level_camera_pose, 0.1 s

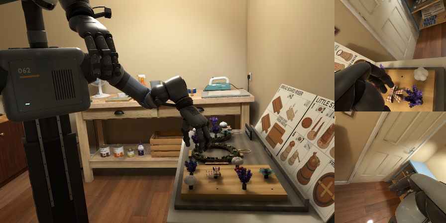R -156 20 591, 0 100 0, 57 0 -82, 96, tips 17 -13 122, 29 106 123, 6 107 125, -18 107 121. L 77 302 801, 1 100 2, -62 -1 78, 55, tips 17 -11 124, 27 -82 124, 6 -83 124, -13 -40 67. Base. Camera 449, -1 21 98, 100 7 0
R461505398500600500557500418096t500500500i500500500m500500500r500500500 L519575450501600502438499578055t500500500i500500500m500500500r500500500 B500500500

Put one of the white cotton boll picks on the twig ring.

L516576438501600501438499579055t500500499
